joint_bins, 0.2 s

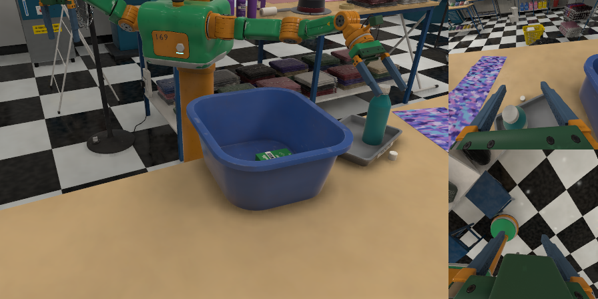R joints 142 45 -112 74 -59 116 -151, 346 -251 239, 0 0 -100, 0 -100 0, 80. L joints 97 92 -66 45 -107 56 -7, 320 698 186, 58 59 -56, 71 -71 0, 76. Torso joints 672. Camera 1315 581 553, -81 -26 -52, -31 95 1

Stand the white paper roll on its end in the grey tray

128 128 128 128 128 128 128 255 122 129 127 165 115 130 164 242 128
